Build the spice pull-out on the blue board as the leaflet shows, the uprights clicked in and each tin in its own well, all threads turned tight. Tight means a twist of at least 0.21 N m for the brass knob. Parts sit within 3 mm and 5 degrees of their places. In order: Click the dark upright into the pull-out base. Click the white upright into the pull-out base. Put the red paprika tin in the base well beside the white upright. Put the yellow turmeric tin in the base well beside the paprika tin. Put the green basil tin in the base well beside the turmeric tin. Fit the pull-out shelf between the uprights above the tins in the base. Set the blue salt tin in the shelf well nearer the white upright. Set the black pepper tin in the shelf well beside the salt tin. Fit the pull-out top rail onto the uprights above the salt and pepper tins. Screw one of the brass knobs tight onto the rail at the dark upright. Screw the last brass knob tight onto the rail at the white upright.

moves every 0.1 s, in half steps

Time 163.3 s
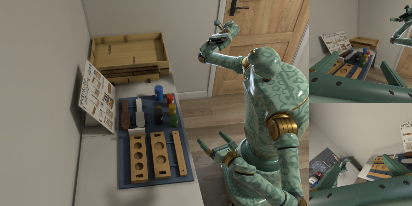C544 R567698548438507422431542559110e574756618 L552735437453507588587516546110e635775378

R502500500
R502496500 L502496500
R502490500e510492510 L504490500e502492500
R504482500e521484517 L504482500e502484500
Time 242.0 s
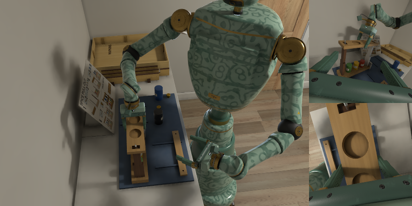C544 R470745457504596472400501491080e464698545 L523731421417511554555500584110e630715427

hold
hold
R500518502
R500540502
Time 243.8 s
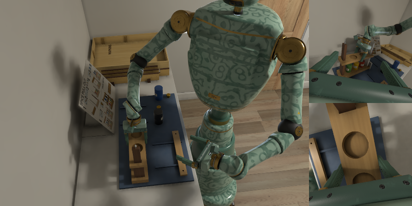C544 R470773456504596472400502492082e473709544 L523731421417511554555500584110e631715427

hold
hold
hold
hold
R500478500
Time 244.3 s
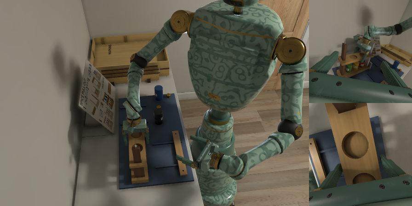C544 R470773456504596472400502492096e473709544 L523731421417511554555500584110e631715427

R502456500
R518438503
R538434505
R568452507
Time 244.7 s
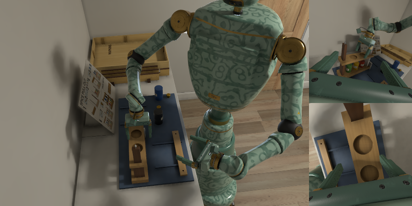C544 R476760457503596471400501492096e469706546 L523731421417511554555500584110e630715427

R592476512500502500500
R595492528500514504500
R582498545498528510500e525526527
R554506564495542516500e530528543
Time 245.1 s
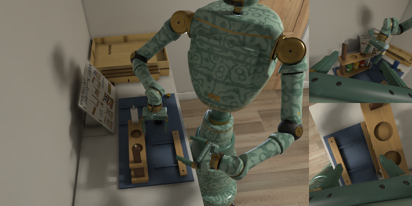C544 R494759465495595470400497507096e473709549 L523731420417511554555500584110e630715427

R527512577495554520500e534526553
R509514584493560520500e538522558
R503514584493562522500
R501514586495562522500
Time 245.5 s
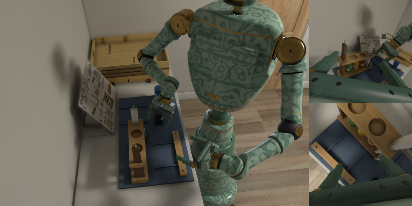C544 R496762483469592475415485551096e481714561 L523731421417511554555500584110e630715427

R501514586495560522497
R501516588495562524500
R503514588495562524500
R505514590495562524500
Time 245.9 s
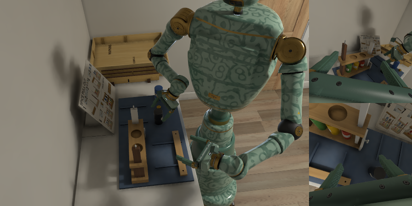C544 R497765502447584491450478584093e495719572 L523731421417511554555500584110e630715427

R505514590495562524496
R504514592495562522500
R506514592495560522500
R508516592495560524500
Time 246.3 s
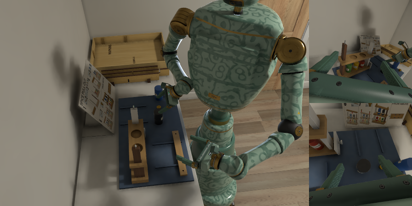C544 R497768521436575515497478598089e514721583 L523731421417511554555500584110e630715427

R510516592495562524496
R512514593495562522500
R512514593497562522496
R514514593497562522500
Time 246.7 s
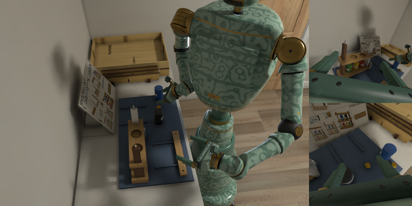C544 R500772541439566543546485588081e532719589 L523731421417511554555500584110e630715427

R516514593495562522496
R516516593495562522500
R514522591495560520500e550486504
R507536584495548516500
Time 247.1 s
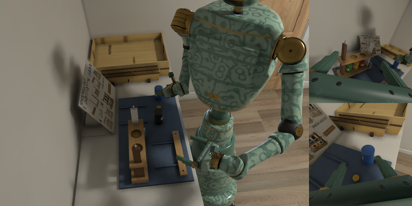C544 R502776561454560565581499559077e546716590 L523731420417511554555500584110e630715427

R499548574498536512497
R494546554498520506500
R493536530498508502500
R493520514
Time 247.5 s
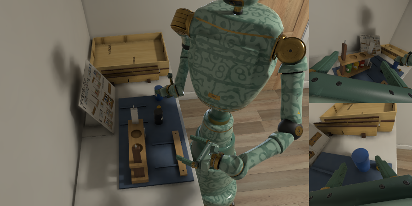C544 R501785571460559570588503548074e545715591 L523731421417511554555500584110e630715427

hold
hold
hold
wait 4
R502502500
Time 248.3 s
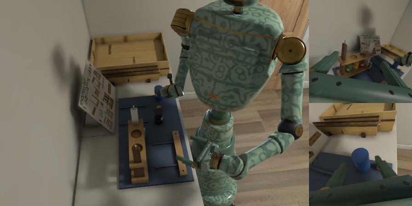C544 R501785571460559570588503548074e544716592 L523731421417511554555500584110e630715427

hold
R500500500
hold
R498506504
R494520512
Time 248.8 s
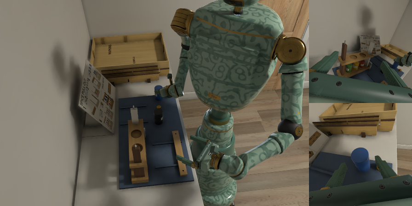C544 R501786571460559570588503548074e544716591 L523731421417511554555500584110e630715427

R487534518
R483544523
R485544527
R485536527
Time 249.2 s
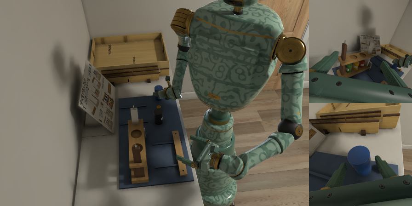C544 R498795576460559570588503548074e538717591 L523731421417511554555500584110e630715427

R485526525
R487520524
R491514516
hold
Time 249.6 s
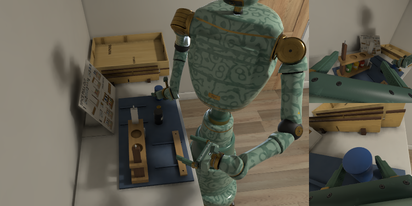C544 R495800580460559570588503548074e534717592 L523731421417511554555500584110e630715427

hold
R500498500500500500460
R500500502500500500460
R500500502500500500460
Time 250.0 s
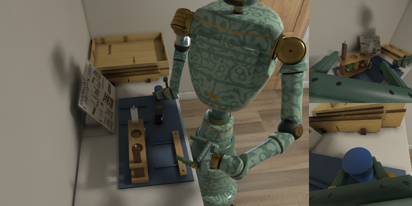C544 R495800580460559570588503548053e534717592 L523731421417511554555500584110e630715427

R500500500500500500490
R500500500500500500490
R500500500500500500490
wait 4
R500480500
R500456498e507482522
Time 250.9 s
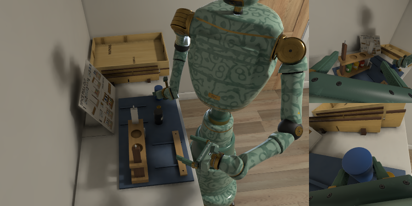C544 R495798580460559570588503548053e534716593 L523731421417511554555500584110e630715427

R500432490500496500500
R497420476502492500500
R492432446502484502500
R489450416502474502500
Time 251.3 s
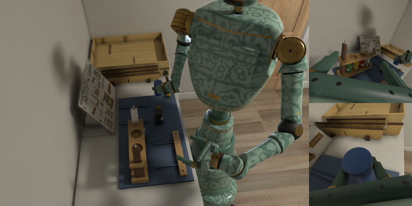C544 R494784574456560567584503554053e538712597 L523731421417511554555500584110e630715427

R488462401502470502500
R488466397500470502500
R490468398500470500500e481528465
R490466398500468500500
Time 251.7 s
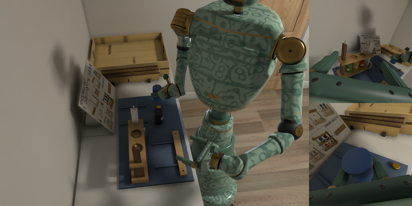C544 R492775552441559555570503571053e536718590 L523731421417511554555500584110e630715427

R488466397500468500500
R490468398500470500500
R490468396500470500500
R490468396498468500500
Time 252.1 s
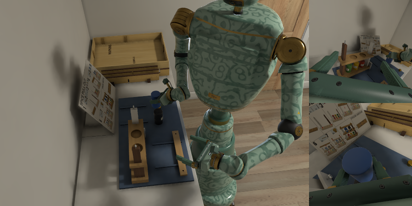C544 R490768530430559540552503586053e532725580 L523731421417511554555500584110e630715427

R490466396498468502500
R492466396500470502500e460524444
R492468396500470500500e458522440
R490468396500468500500
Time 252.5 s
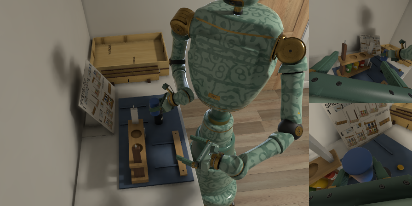C544 R488761507422558523530503595053e524730567 L523731421417511554555500584110e631715427

R492468396500468500500
R492468396498468500500
R490468396498468500500
R484470399500470498500
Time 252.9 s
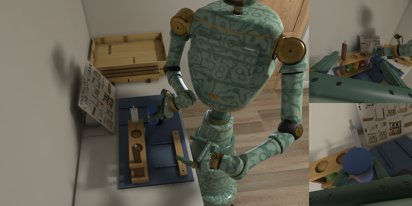C544 R486753484418558503507504600053e516732553 L523731421417511554555500584110e631715427

R459478414500476498500e430486445
R432490435498482500500
R415502461498490500500
R415510483
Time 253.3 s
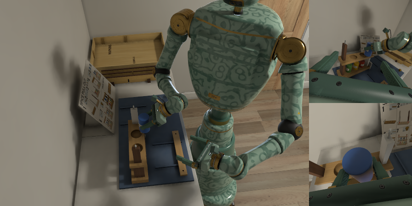C544 R473751469419558492493504600053e500728544 L523731420417511554555500584110e631715427

R438520496
R468526499
R488518502
hold
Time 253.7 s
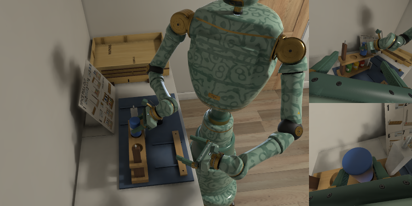C544 R464755468419558491492504600053e493724544 L523731420417511554555500584110e630715427

hold
hold
R502502500500500498500
R502506500
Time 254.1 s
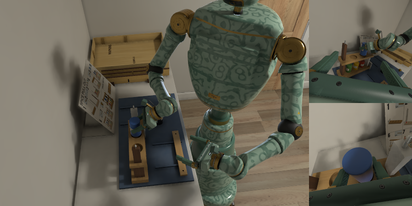C544 R464756468420559491492504600053e493724544 L523731420417511554555500584110e630715427

R502512502
R500516502
R500516500
R500514500
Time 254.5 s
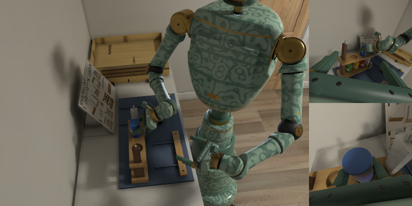C544 R464759468419559491492504600053e493724544 L523731421417511554555500584110e630715427

R502512500
R502508500
R502504500
hold
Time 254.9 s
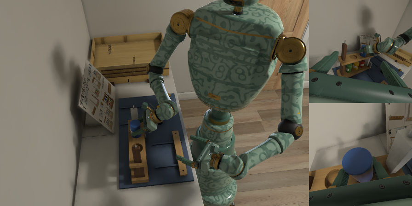C544 R464761468419558491492504600053e493724544 L523731421417511554555500584110e630715427

hold
R500502500500498498510
R500502500500498498509
hold
hold
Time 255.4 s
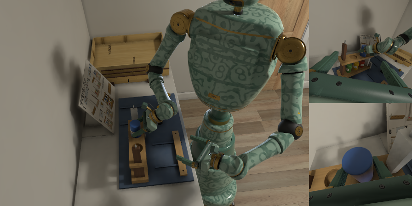C544 R464761468420559491492504600062e493724544 L523731420417511554555500584110e630715427

hold
hold
R516486503
R534470505
R554456508
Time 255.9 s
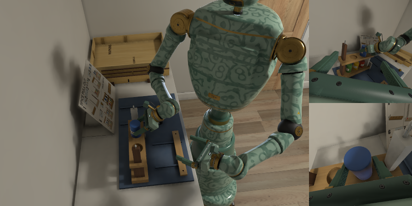C544 R467759468420559491492504600062e495725545 L523731420417511554555500584110e630715427

R565448515
R556470542502494500500
R539498574502486502500
R522520593500482502500e462470599
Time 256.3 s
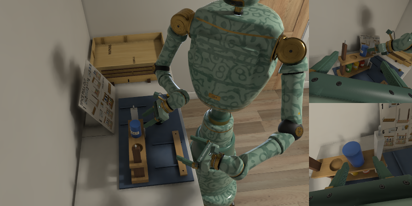C544 R479752475420559488488504599062e501727554 L523731420417510554555500584110e630715427

R516530597500482500503e448454600
R520536593500482500500
R528536591500482500500
R539538590500484500500
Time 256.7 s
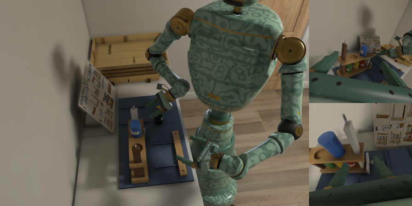C544 R484758495422559477474504597065e491717574 L523731421417511554555500584110e630715427

R545538586502484500504
R553538582502484500500
R559536578500486500503
R561536574500488500500
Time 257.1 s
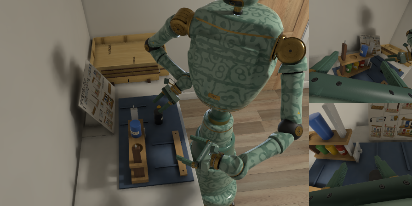C544 R496768516426558467462504592072e491710585 L523731421417511554555500584110e630715427

R557540572500486500500e513492523
R540552560500488500500e510500508
R520564541502490500500e510508496
R501558518502494500500e506512488
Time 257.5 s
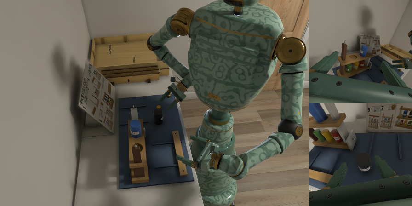C544 R505779528429558461454504589072e494710587 L523731421417511554555500584110e631715427

R490542500500498500503
R490520496
R496506498
hold
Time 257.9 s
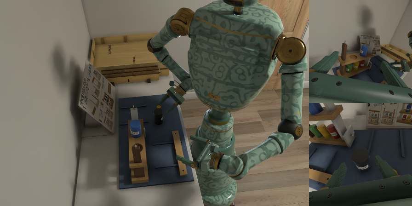C544 R503785528429558460453504588075e494711585 L523731421417511554555500584110e630715427

hold
hold
hold
R492512496
R484528491
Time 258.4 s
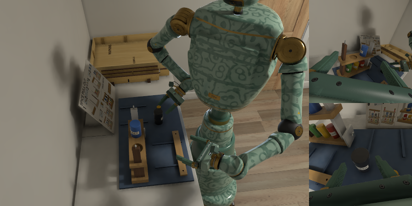C544 R502787527429558460453504588075e494712585 L523731421417511554555500584110e630715427

R478540489
R476546487
R475540485
R474532487
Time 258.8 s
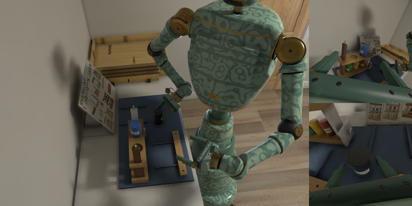C544 R497796524429558460453504588075e494715580 L523731421417511554555500584110e630715427

R476524487
R480518489
R488508494
hold
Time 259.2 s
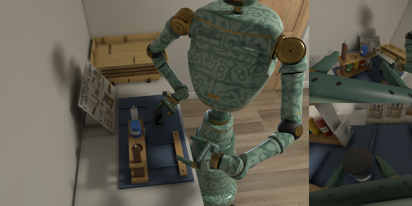C544 R493799522429558460453504588075e493716578 L523731421417511554555500584110e630715427

hold
R500500502500500500460
R500500500500500500460
R502500500500500500460
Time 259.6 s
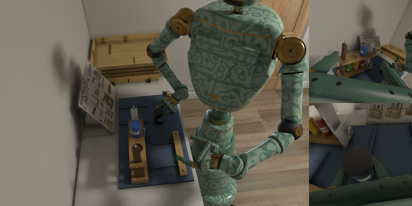C544 R493799522429558460453504588053e493716578 L523731421417511554555500584110e630715427

R502500500500500500490
R500500500500500500490
R500500500500500500490
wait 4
R500480500
R500458500
R500434492
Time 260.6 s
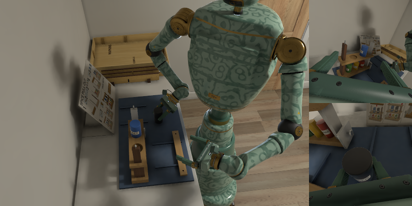C544 R493795522429558460453504588053e491714579 L523731421417511554555500584110e630715427

R499420480e471472513
R498428452
R495442426
R493452412
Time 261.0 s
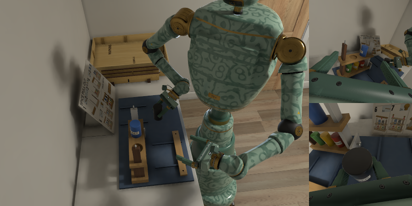C544 R493780513429558460453504588053e487711579 L523731421417511554555500584110e630715427

R494456408
R496458408
R496456408
R496456408500498500500e500524444
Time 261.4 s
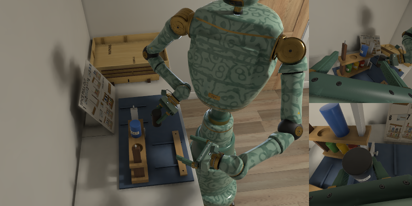C544 R491770492429558459453504588053e488716570 L523731421417511554555500584110e630715427

R496456408e500522438
R494456408
R495458410
R495458410
